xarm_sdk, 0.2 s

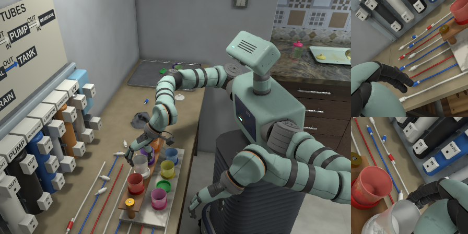R 581 108 1008, 0 0 -100, 100 0 0, 46, tips 13 10 104, 21 69 105, 5 69 105. L 439 400 1062, 0 0 -100, -100 4 0, 64, tips 13 -1 105, 20 -77 105, 5 -78 105. Base. Camera 645 838 1727, -21 -78 -59, -97 26 0
right.set_servo_cartesian([581.2, 107.7, 1008.2, -179.8, -0.2, 89.9])
right.set_gripper_position(489)
right.move_thumb(12.8, 10.2, 104.3)
right.move_index(20.5, 69.0, 105.2)
right.move_middle(4.8, 69.3, 105.1)
left.set_servo_cartesian([438.6, 400.3, 1062.1, -179.9, -0.2, -92.4])
left.set_gripper_position(674)
left.move_thumb(13.2, -0.9, 104.5)
left.move_index(19.8, -77.2, 105.2)
left.move_middle(4.9, -77.6, 105.3)
base.move(0.0, 0.0, 0.0)

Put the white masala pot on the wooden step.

right.set_servo_cartesian([580.4, 105.6, 1008.5, -179.8, -0.3, 89.9])
right.set_gripper_position(334)
right.move_thumb(12.9, 19.2, 103.4)
right.move_index(20.2, 64.8, 105.0)
right.move_middle(4.8, 64.2, 104.2)
left.set_servo_cartesian([438.6, 400.1, 1062.1, -179.9, -0.2, -92.4])
left.set_gripper_position(679)
left.move_thumb(13.3, -0.5, 104.5)
left.move_index(19.8, -77.2, 105.1)
left.move_middle(4.9, -77.7, 105.3)
base.move(-0.1, -0.1, 0.0)
